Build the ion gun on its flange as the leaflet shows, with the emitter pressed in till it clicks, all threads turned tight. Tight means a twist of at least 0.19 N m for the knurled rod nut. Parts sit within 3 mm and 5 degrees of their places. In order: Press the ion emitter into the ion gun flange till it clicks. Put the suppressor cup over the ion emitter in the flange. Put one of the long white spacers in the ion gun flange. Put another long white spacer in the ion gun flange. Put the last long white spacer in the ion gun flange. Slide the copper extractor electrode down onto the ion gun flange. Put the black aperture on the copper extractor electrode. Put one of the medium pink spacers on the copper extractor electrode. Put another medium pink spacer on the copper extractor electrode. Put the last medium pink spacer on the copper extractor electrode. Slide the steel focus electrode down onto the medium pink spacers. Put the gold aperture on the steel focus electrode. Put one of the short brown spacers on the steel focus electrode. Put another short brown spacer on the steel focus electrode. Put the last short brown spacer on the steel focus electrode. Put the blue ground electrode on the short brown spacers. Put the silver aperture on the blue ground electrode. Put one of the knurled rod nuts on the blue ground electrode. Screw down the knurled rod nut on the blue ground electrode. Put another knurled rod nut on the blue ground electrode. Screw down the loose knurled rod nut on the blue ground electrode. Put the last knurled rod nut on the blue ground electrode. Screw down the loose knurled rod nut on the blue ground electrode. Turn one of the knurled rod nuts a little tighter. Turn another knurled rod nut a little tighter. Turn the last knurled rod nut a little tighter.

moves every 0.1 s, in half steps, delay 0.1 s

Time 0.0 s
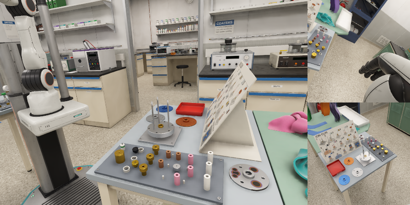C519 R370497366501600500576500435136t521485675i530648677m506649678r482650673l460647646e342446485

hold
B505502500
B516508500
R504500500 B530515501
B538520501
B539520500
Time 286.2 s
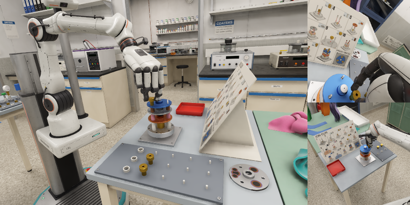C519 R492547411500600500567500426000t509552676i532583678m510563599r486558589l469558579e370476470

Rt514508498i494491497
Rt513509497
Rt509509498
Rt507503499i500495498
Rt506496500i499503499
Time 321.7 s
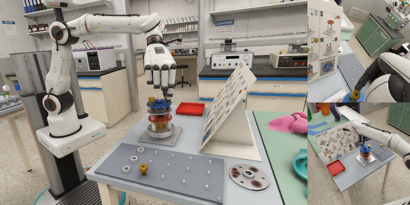C519 R507547414500600500515500401013t521541676i523589678m510562599r486559589l469557580e396482466

Rt485508500i514492500
Rt492509500i507492499
Rt501510499i500491498
Rt507512498i495489497
Rt509512498i494488497
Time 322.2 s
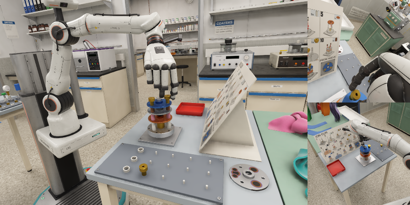C519 R507546414500600500515500401001t504549676i539580678m510562599r486559589l469557580e396482466

Rt509505500i495491498
R496500500i495492497
Rt510505499i494492497
Rt511505498i493493496
Rt512506498i493492496
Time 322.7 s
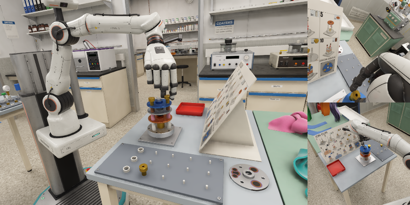C519 R507546414500600500515500401000t508551676i535580679m510562599r486559589l469557580e396482466

Rt513507498i494491496
Rt512509497i494489496
Rt510510497i495488496
hold
Rt501497499i499501499
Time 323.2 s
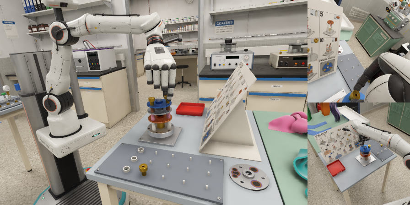C519 R507547413500600500515500401007t521546677i524585679m510562599r486559589l469557580e396482466

Rt499494499i500504499
Rt498495500i502503500
Rt492498500i506501500
Rt486503500i512497500
Rt484507500i514493500
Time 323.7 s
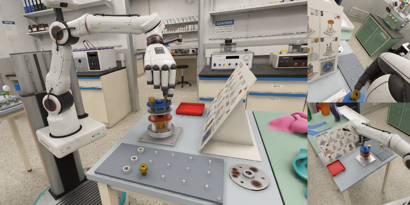C519 R507547414500600500515500401014t519541676i525589678m510562599r486559589l469557580e396482466

Rt489509500i511491500
Rt497509500i503491499
Rt505512499i497490498
Rt508514498i494489497
Rt509510499i495491498
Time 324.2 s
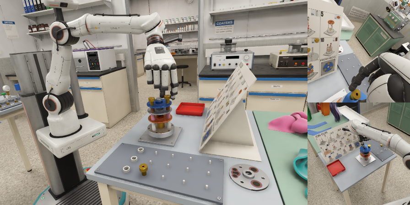C519 R507547414500600500515500401001t506548677i539579678m510562599r486559589l469557580e396482466

Rt507506499i495493497
Rt508506498i494493496
Rt509506497i494493496
Rt510507497i494492496
Rt510507497i493492496
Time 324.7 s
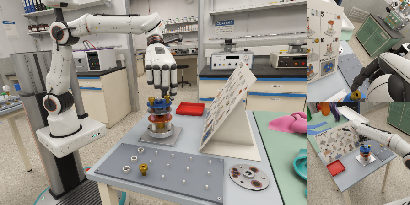C519 R508547414500600500516500401001t511549676i534581678m510562599r486559589l469557580e396482466

Rt510508497i493491496
Rt509509497i494489496
Rt507510497i497488497
Rt502498500i498500500
Rt500495500i500502500
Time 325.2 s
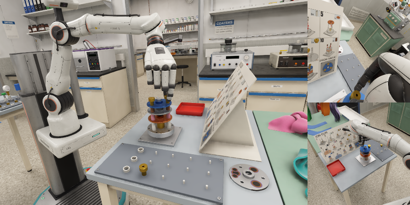C519 R507547414500600500516500401007t522546676i523586678m510562599r486559589l469557580e396482466

Rt499495500i501503499
Rt495497500i504502499
Rt489501500i510498500
Rt484506500i514494500
Rt486508500i513491500
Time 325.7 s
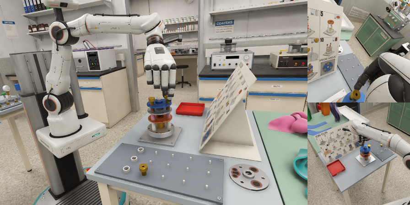C519 R507547414500600500515500401013t517541676i527589678m510562599r486559589l469557580e396482466

Rt494509499i506492499
Rt502510499i499491498
Rt507513498i494489497
Rt509510499
Ri495492498
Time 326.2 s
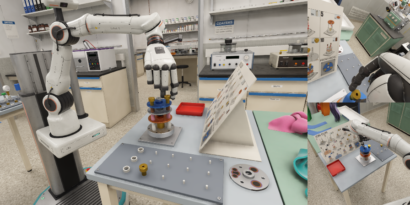C519 R507547414500600500515500401000t508552676i538579678m510562599r486559589l469557580e396482466

Rt508506499i495492497
Rt508506498i494492497
Rt509506497i493492496
Rt510507497i493492496
Rt510508497i493491496
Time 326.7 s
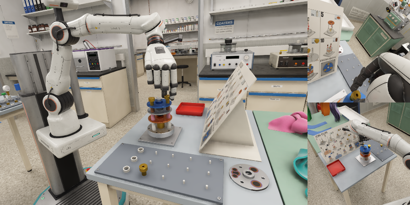C519 R508547414500600500516500401003t513548677i533582679m510562599r486559589l469557580e396482466

Rt509510497i494490496
Rt507511497i496489496
Rt501499499i497499499
Rt499497499i499501499
Rt498495500i499503500
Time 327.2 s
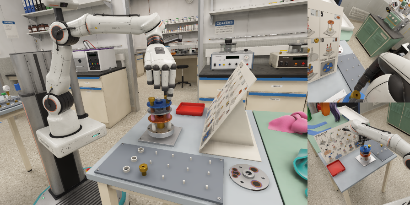C519 R507547414500600500516500401007t523545676i523586678m510562599r486559589l469557580e396482466

Rt497496500i502502500
Rt492499500i508500500
Rt486504500i514496500
Rt484508500i514493500
Rt490509500i509492499
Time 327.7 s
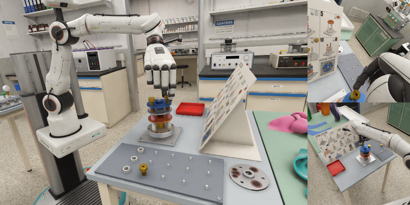C519 R507547414500600500515500401012t513542676i531588678m510562599r486559589l469557580e396482466

Rt499509500i501491499
Rt505512499i495489498
Rt508513498i494489497
Rt508508498i495492497
Rt508506498i495493497
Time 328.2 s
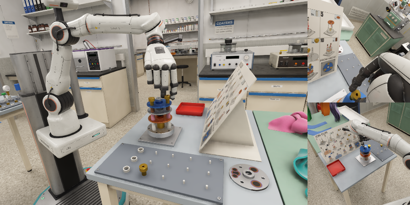C519 R507547414500600500515500401000t508551677i537578678m510562599r486559589l469557580e396482466

Rt509506498i495493497
Rt509507498i494493497
Rt510507497i494492496
Rt510508497i493492496
Rt510509497i494491496
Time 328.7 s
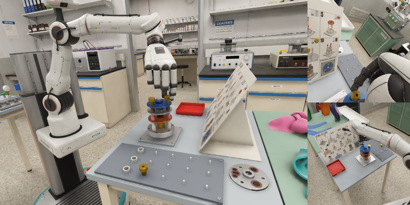C519 R508547414500600500516500401003t514548677i532582679m510562599r486559589l469557580e396482466

R494498500t509510497i495489496
hold
Rt501498500i497500500
Rt500495500i499503500
Rt498495499i500503499
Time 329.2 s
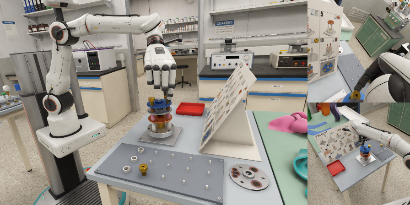C519 R507547413500600500516500401007t522545676i523586679m510562599r486559589l469557580e396482466

Rt494497499i505501499
Rt488502500i512498500
Rt485506500i515494500
Rt487508500i512492500
Rt495509500i504492499
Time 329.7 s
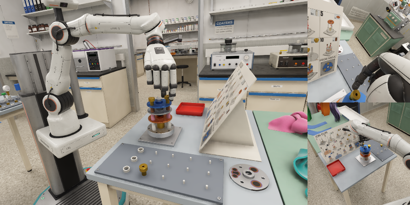C519 R507547414500600500515500401010t510543676i535586678m510562599r486559589l469557580e396482466

Rt503511499i497490498
Rt507513498i494488497
Rt508509499i494491498
Rt507506499
Rt508506499i495492497
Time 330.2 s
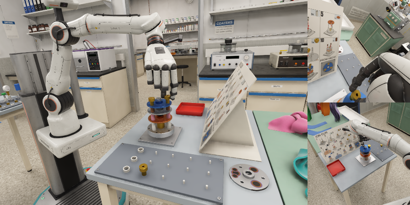C519 R508547414500600500515500401000t509551677i537579678m510562599r486559589l469557580e396482466

Rt509506498i495492496
Rt510507498i494492496
Rt511507497i493492496
Rt510508497i493491496
Rt509510496i494489496
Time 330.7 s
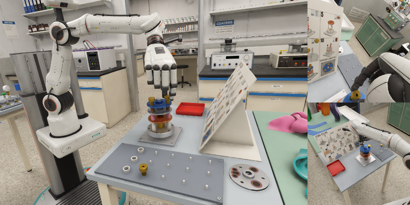C519 R508547414500600500516500401004t515547677i531584679m510562599r486559589l469557580e396482466

Rt507511496i496488496
Rt501499499i497499499
Rt499496500i499502500
Rt498495500i500503500
Rt496497500i503502499
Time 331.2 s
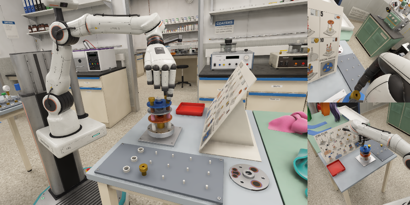C519 R507547414500600500516500401009t523544676i523587679m510562599r486559589l469557580e396482466

Rt490500500i509499499
Rt485505500i514495500
Rt485508500i514492500
Rt491509500i507492500
Rt500510499i499491498
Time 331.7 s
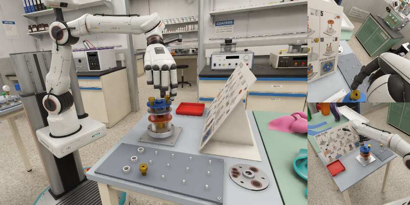C519 R507547414500600500515500401007t507545676i538584678m510562599r486559589l469557580e396482466

Rt505513498i494489497
Rt507513498i494489497
Rt507507499i495492498
Rt508506499i495493498
Rt509506498i495493497
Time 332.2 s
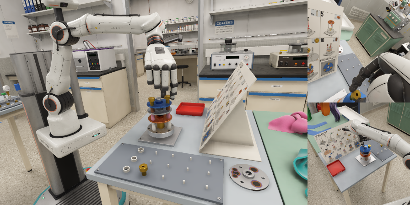C519 R508547414500600500515500401000t508551677i536578678m510562599r486559589l469557580e396482466

Rt510507497i494493496
Rt510507497i494493496
Rt510508497i493492496
Rt509509497i494490496
Rt508510497i495489497
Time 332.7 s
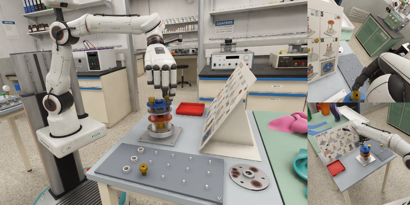C519 R508547414500600500516500401005t517547677i529584679m510562599r486559589l469557580e396482466

hold
Rt500497499i498501499
Rt499494499i500503499
Rt497495500i501503499
Rt492498500i506501500
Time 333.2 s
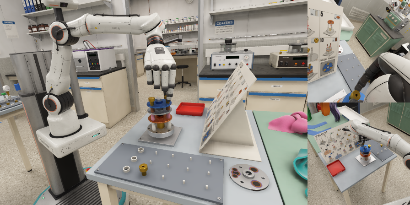C519 R507547414500600500515500401010t522543676i522587678m510562599r486559589l469557580e396482466

Rt486503500i512497500
Rt485507500i515493500
Rt489509500i510491499
Rt498509500i503491499
Rt504512499i496490498
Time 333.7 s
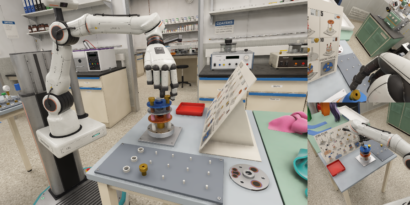C519 R507547414500600500515500401006t506545677i539582678m510562599r486559589l469557580e396482466

R496500498t508514498i494488497
Rt508508499i495491498
Ri495492497
Rt508506499i495492497
Rt509506498i494492496
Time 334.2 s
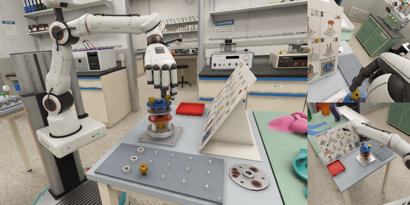C519 R508547414500600500515500401000t509551677i536579679m510562599r486559589l469557580e396482466

Rt510506497i493492496
Rt511507497i493492496
Rt510509497i493490496
Rt509510497i495489496
Ri497488496
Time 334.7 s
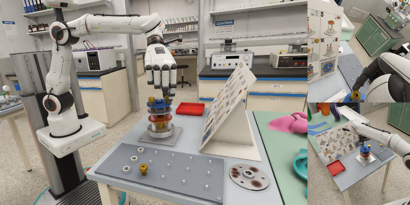C519 R508547414500600500516500401006t519546677i527585679m510562599r486559589l469557580e396482466

Rt501499499i498500499
Rt499496499i499503499
Rt498495499i500503499
Rt495497500i504501500
Rt488501500i510498500
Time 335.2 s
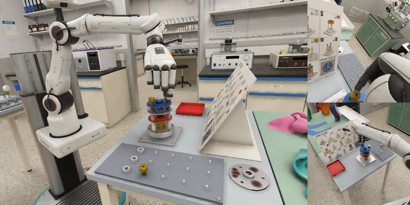C519 R507547414500600500516500401012t522542676i523589678m510562599r486559589l469557580e396482466

Rt484506500i514494500
Rt486508500i513492500
Rt494508500i506492500
Rt502510499i499491498
Rt506513498i494489497
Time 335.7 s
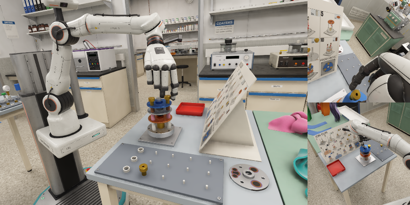C519 R507547414500600500515500401004t506547677i540581678m510562599r486559589l469557580e396482466

Rt508510499i494491498
Rt507507499
Rt508506499i495493497
Rt508507498i494493496
Rt509507497i493493496
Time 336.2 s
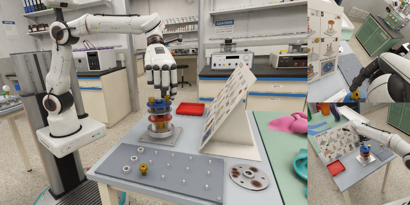C519 R508547414500600500516500401000t510550677i536579679m510562599r486559589l469557580e396482466

Rt510507497i493492496
Rt510508497i494491496
Rt509509497i495490496
Rt507510497i496489497
Rt502499500i497499500
